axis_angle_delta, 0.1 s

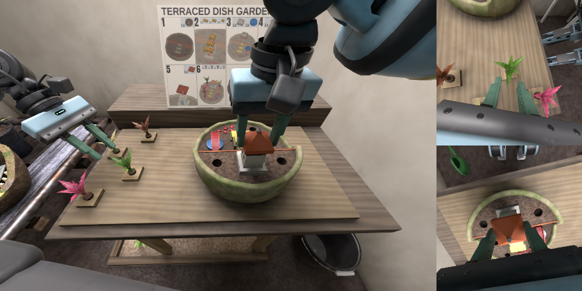R 449 -30 185, 0 0 -100, -19 98 0, 53. L 436 336 107, -11 -56 -82, -99 17 1, 30. Base. Head 9 46. Camera 238 12 378, 69 11 -72, 16 -99 0

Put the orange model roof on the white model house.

right position: 0.0 0.1 -0.2; rotation: -0.97 0.00 -0.24 0.1; gripper: 4.3
base: 0.0 0.0 0.0
